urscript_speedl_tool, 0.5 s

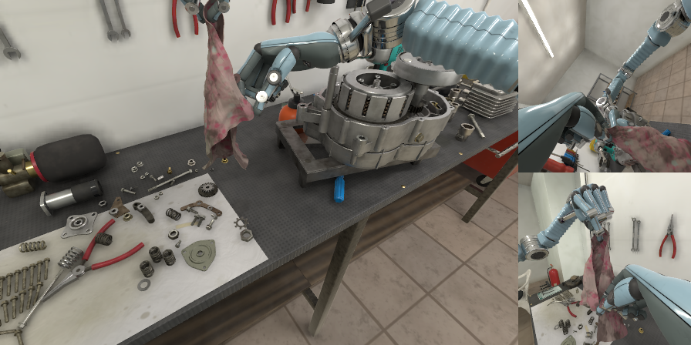R -10 207 404, -31 74 -59, -91 -5 41, 0, tips 18 79 126, 18 93 128, 7 70 81, -9 63 72, -21 61 62. L -66 71 414, 26 90 36, -97 26 5, 0, tips 15 -78 126, 19 -89 127, 7 -72 68, -10 -65 58, -22 -63 51. Head -19 41. Camera 1356, 0 66 75, 100 0 0

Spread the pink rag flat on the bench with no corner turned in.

speedl(in_tool([0.001, 0.001, 0.005, 0.00, 0.00, 0.00]), a=5) # right
rq_move(255) # right
set_thumb([0.001, 0.027, -0.013]) # right
set_index([0.005, -0.030, -0.013]) # right
set_middle([0.001, -0.001, -0.003]) # right
set_ring([-0.001, -0.001, -0.012]) # right
set_little([0.001, 0.000, -0.009]) # right
speedl(in_tool([0.000, 0.000, 0.000, 0.00, 0.00, 0.00]), a=5) # left
rq_move(255) # left
set_thumb([0.000, 0.000, 0.000]) # left
set_index([0.000, 0.000, 0.000]) # left
set_middle([0.000, 0.000, 0.000]) # left
set_ring([0.000, 0.000, 0.000]) # left
set_little([0.000, 0.000, 0.000]) # left
set_head([0.00, 0.00])
